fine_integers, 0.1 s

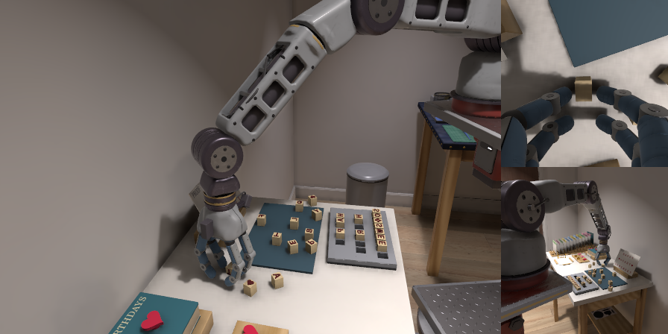R 863 295 21, 2 3 -100, -82 57 0, 26, tips 18 -21 146, 18 21 146, -18 21 146, -18 -21 146. Base. Camera 800 862 491, 0 -92 -40, -100 3 -6
86267,29514,2077,-14366,27575,267,2618,1838,-2097,14636,1842,2121,14640,-1842,2069,14637,-1842,-2068,14627,0,0,0

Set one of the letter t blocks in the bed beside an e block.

86254,29506,1974,-14362,27573,266,2215,1838,-1797,14636,1842,1821,14640,-1842,1769,14637,-1842,-1768,14627,-20,9,-1
